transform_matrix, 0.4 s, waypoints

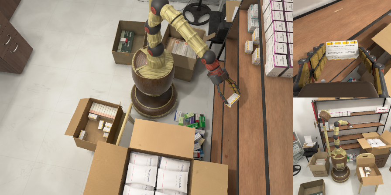R 555 -421 1167, 63 -52 -57, -63 -78 1, 80. Base. Camera 212 -1007 2323, -12 39 -91, 98 18 -5
matrix: 0.448 -0.631 0.633 0.555 -0.354 -0.775 -0.523 -0.421 0.821 0.011 -0.571 1.167; gripper: 0.080
base: 0.000 0.000 0.000

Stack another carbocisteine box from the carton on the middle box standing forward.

matrix: 0.512 -0.410 0.755 0.601 -0.231 -0.912 -0.338 -0.255 0.827 -0.001 -0.562 1.188; gripper: 0.076
